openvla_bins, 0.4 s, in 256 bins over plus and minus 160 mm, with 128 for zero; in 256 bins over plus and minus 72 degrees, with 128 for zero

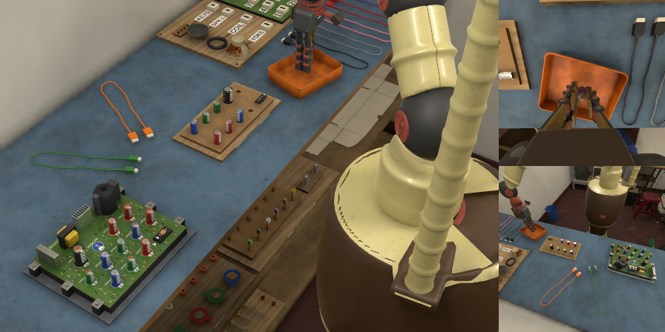R 153 -282 1972, -2 73 68, 52 -58 63, 16. Camera 1961, 1 -73 -69

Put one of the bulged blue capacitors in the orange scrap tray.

128 134 134 128 128 128 54
